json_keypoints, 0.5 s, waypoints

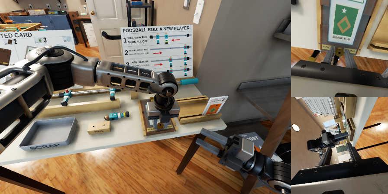R 353 -157 82, 47 88 -4, -7 -1 -100, 50. L 413 -14 41, 0 0 -100, 24 -97 0, 34. Base. Head 7 42. Camera 123 11 459, 73 10 -67, 13 -99 0
{"right": {"points": [297.5, -263.1, 87.2, 355.8, -156.6, 116.8, 351.2, -157.6, 47.2]}, "left": {"points": [413.1, -13.5, 161.2, 419.7, -40.2, 41.3, 406.7, 12.4, 41.1]}, "base": [0.0, 0.0, 0.000], "head": [0.131, 0.738]}

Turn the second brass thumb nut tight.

{"right": {"points": [297.3, -263.1, 87.1, 355.5, -156.5, 116.6, 350.9, -157.6, 47.0]}, "left": {"points": [412.3, -14.3, 161.1, 439.2, -20.7, 41.3, 386.4, -8.3, 41.0]}}
